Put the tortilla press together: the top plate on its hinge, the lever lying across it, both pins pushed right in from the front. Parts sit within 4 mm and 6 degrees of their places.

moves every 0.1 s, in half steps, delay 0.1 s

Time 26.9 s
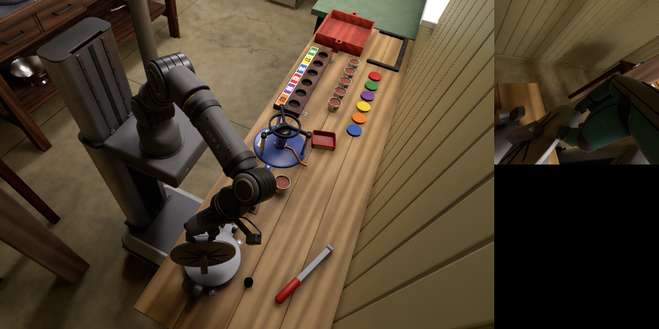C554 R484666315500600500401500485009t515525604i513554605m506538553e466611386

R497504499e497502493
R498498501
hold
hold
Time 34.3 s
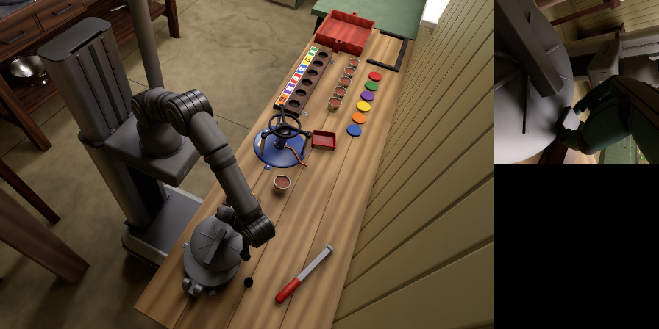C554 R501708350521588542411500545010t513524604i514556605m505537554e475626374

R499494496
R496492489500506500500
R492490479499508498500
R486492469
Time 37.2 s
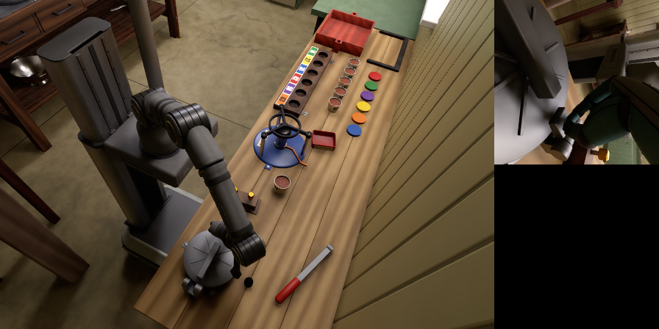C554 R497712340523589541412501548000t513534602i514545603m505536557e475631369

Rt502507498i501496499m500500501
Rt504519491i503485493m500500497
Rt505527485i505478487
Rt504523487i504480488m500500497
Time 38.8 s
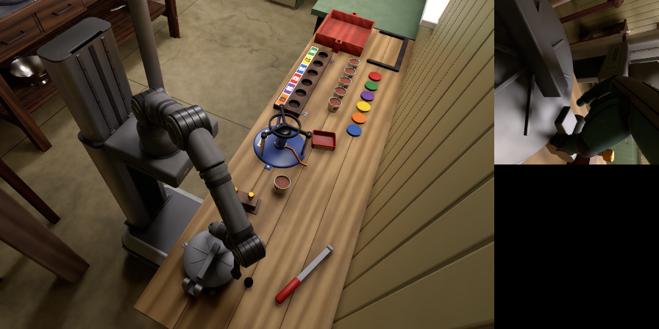C554 R497714341523589541412500548029t513517604i512580605m505537562e475632369

R499462496498498501500i501484500
R490442480489494500500
R480434458478490498500i500496500
R463436426463482497500
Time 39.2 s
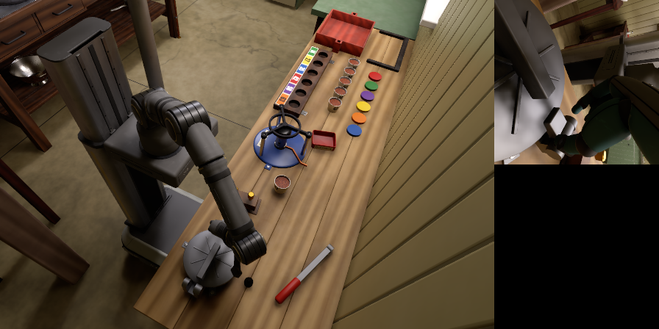C554 R497708339522590539411502546020t513517604i513563605m505537562e475630370

R450444399449474496500
R445452380440466495500e472456522
R443458370437460497500e471460520
R446462360437452497500
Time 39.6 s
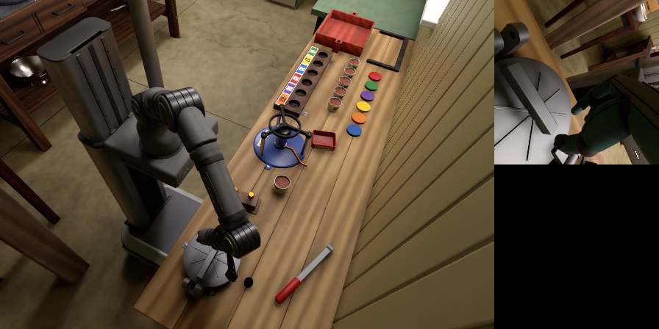C554 R489700324520596517406514532020t513517604i513562605m505537562e471623374

R451466356435446497500
R457474356437440498500
R465484359440438500500
R477496367444434500500
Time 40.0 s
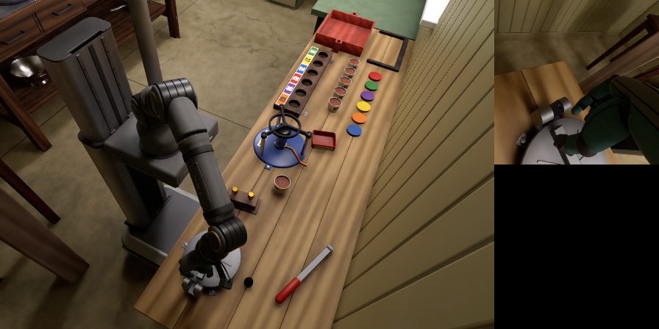C554 R481695301521597490402521499020t513517604i513562605m505537562e468618376

R487504377448430503500
R499510387450424504500
R508512398453420505500
R518514414457418506500
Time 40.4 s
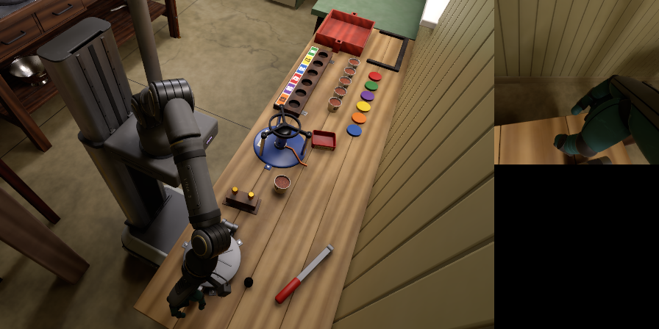C554 R479695281526593473410514459020t513517604i513562605m505537562e466618376

R527514430462416506500
R535512446466414507500
R541514463469412508500
R546514480473410508500
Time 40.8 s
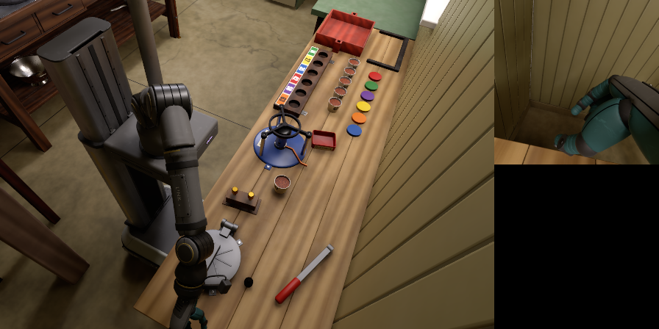C554 R483697270536588469437498422020t513517604i513562605m505537562e465619374

R546514497478410509500
R544512515482410509500e444500472
R540512532487410509500e436500473
R536510548490408508500e443500479
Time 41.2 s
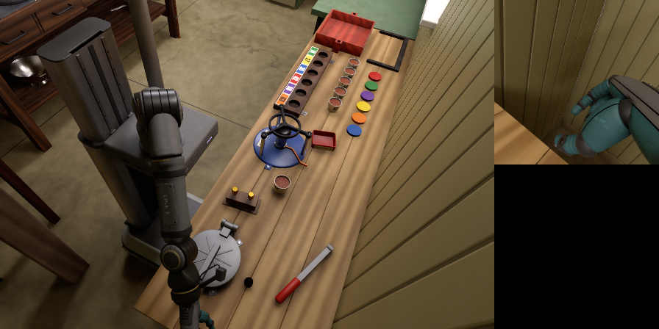C554 R490699270544587478479486403020t513517604i513562605m505537562e460620370

R531512565495406508500
R520512580501406508500
R509514595506408510500
R495516605512410510500
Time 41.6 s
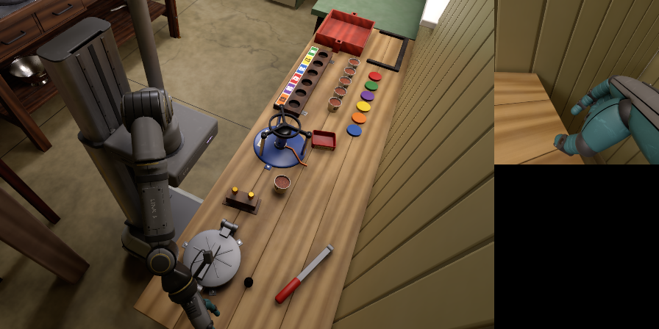C554 R495700279546589497528482406020t513517604i513562605m505537562e453620368

R482516614516410509500
R466516622520410507500
R453514628524412508500
R446512617524422508500
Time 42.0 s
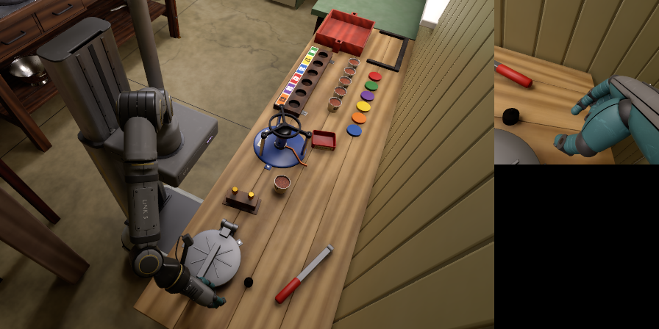C554 R491703300535590527573492432020t513517604i513562605m505537562e450620367

R448510599524436506500
R464506567517456504500
R480504538
hold
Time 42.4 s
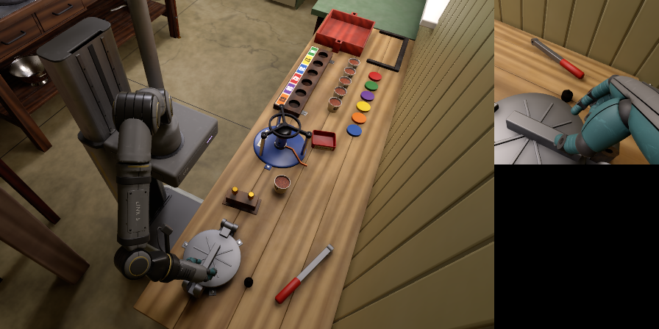C554 R484704313523587543589499454020t513517604i513562605m505537562e449620367

hold
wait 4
R502500499
R504502499
hold
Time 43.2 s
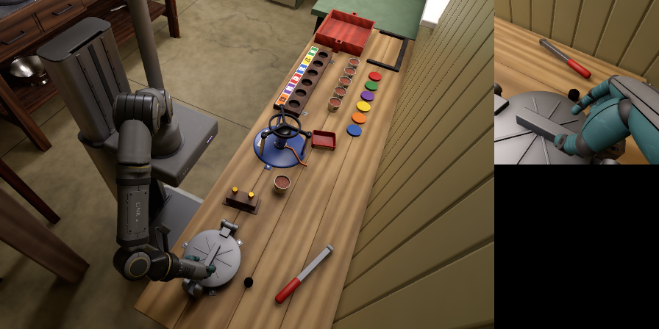C554 R484704314522587544590500456020t513517604i513562605m505537562e449621366

hold
hold
hold
R501508502
R501516502
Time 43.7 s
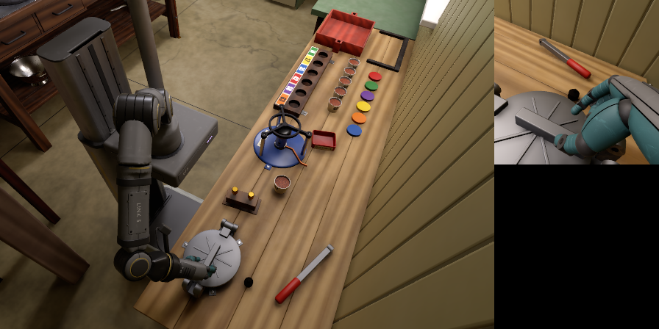C554 R484705314522587544590500456020t513517604i513562605m505537562e449621366

R501528502502500499500e493514488
R501536502
R499536503
R499532503
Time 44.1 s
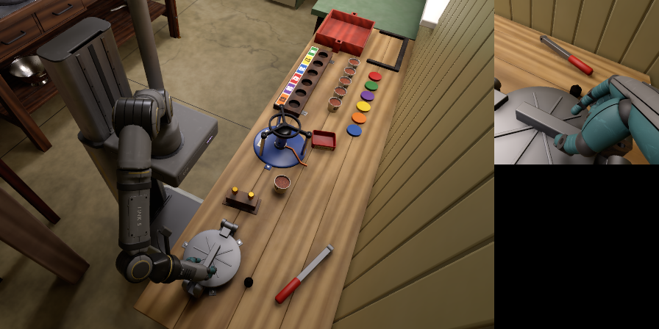C554 R484709314522587545590500456020t513517604i513562605m505537562e449623365

R501522502
hold
hold
hold
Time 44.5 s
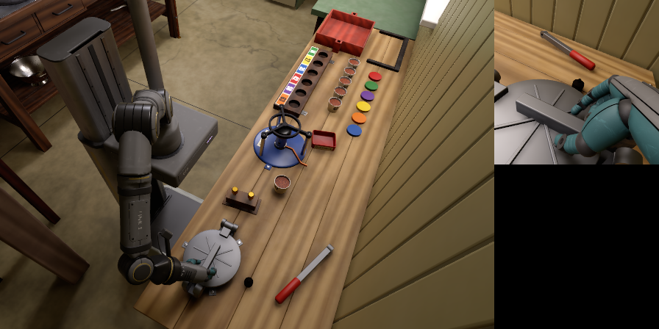C554 R484712314522586545590500456020t513517604i513562605m505537562e448624363

hold
Rt500502500i500498500
Rt500504500i500495500
hold
Rt500504500i500495500
Rt500504500i500495500
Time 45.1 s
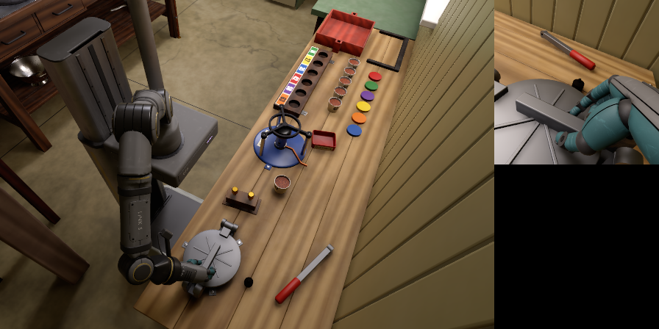C554 R484712314522586545590500456014t513520604i513557605m505537562e448625363

Rt500504500i500495500
Rt499504500i500495500
Rt499504500i500497500
Rt500504500i500500499
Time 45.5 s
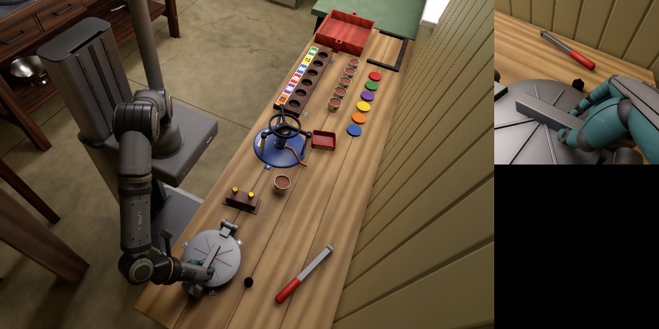C554 R484712314522586545590500456007t513525605i513553606m505537562e448625363

Rt501506499i501492498
Rt502517494i504480493m500500498
Rt503528487i506470485m500500497
Rt504530485i505469482
Rt503531485i504468482m500500497
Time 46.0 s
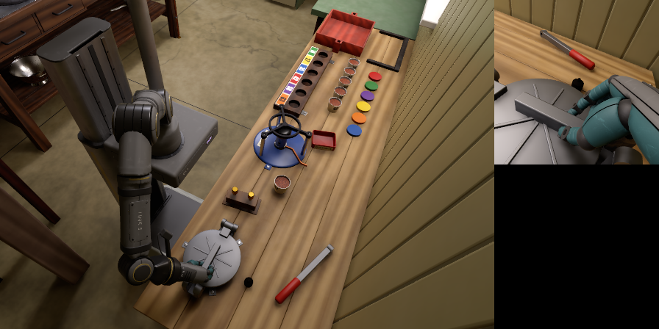C554 R484712314522586545590500456004t514527604i515551605m505537560e448625363

hold
Rm500500497
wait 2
Rm500500498
hold
R497500499
Rm500500498
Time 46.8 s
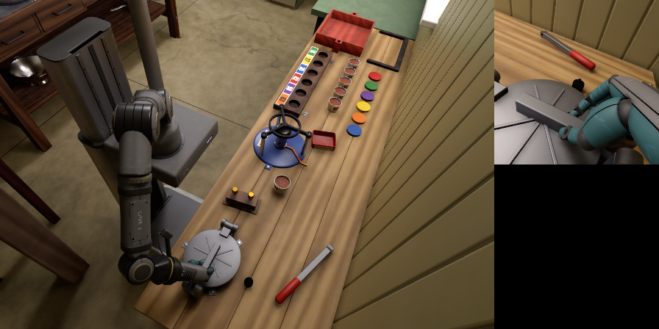C554 R484712314522586545590500456004t513527604i513551605m505537555e448625363

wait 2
R498498501
R498498505
R498498507
R497500508
hold
